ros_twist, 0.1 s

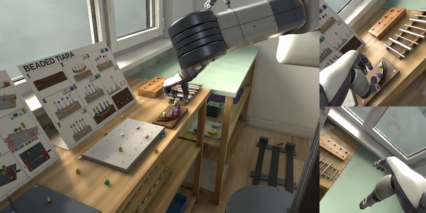R 431 -281 355, 0 0 -100, 100 0 0, 96, tips 15 -12 123, 21 106 124, 4 106 125, -13 107 122, -28 104 102. L 452 151 69, -2 -9 -100, -97 26 -1, 9, tips 18 -29 106, 18 -64 108, 6 -43 74, -10 -40 66, -21 -39 60. Base. Camera 113 969 475, 41 -80 -44, -89 -45 -1

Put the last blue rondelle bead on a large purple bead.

right_twist: {linear: {x: 0.000, y: 0.000, z: 0.000}, angular: {x: 0.00, y: 0.00, z: 0.00}}
right_gripper: {position: 0.096}
right_thumb: {thumb_x: 0.000, thumb_y: 0.000, thumb_z: 0.000}
right_index: {index_x: 0.000, index_y: 0.000, index_z: 0.000}
right_middle: {middle_x: 0.000, middle_y: 0.000, middle_z: 0.000}
right_ring: {ring_x: 0.000, ring_y: 0.000, ring_z: 0.000}
right_little: {little_x: 0.000, little_y: 0.000, little_z: 0.000}
left_twist: {linear: {x: -0.001, y: 0.035, z: 0.007}, angular: {x: 0.00, y: -0.02, z: 0.60}}
left_gripper: {position: 0.010}
left_thumb: {thumb_x: 0.000, thumb_y: 0.000, thumb_z: 0.000}
left_index: {index_x: 0.000, index_y: 0.000, index_z: 0.000}
left_middle: {middle_x: 0.000, middle_y: 0.000, middle_z: 0.000}
left_ring: {ring_x: 0.000, ring_y: 0.000, ring_z: 0.000}
left_little: {little_x: 0.000, little_y: 0.000, little_z: 0.000}
cmd_vel: {linear: {x: 0.000, y: 0.000}, angular: {z: 0.00}}
